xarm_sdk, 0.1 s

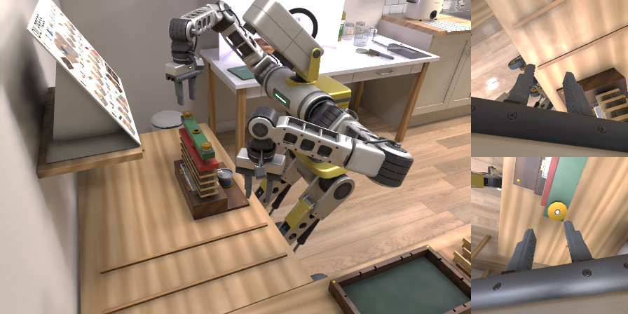R 435 -37 1088, 0 0 -100, 88 48 0, 41. L 359 351 974, 0 0 -100, 77 -64 0, 41. Base. Camera 673 941 1539, -32 -76 -56, -93 38 2
right.set_servo_cartesian([434.6, -36.8, 1087.9, -180.0, -0.2, 118.9])
right.set_gripper_position(313)
left.set_servo_cartesian([359.3, 350.6, 973.6, -179.8, 0.1, 50.3])
left.set_gripper_position(314)
base.move(0.0, 0.0, 0.0)

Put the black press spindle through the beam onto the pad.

right.set_servo_cartesian([429.9, -52.4, 1093.2, -179.8, -0.2, 119.0])
left.set_servo_cartesian([359.4, 350.8, 973.6, -179.8, 0.1, 50.3])
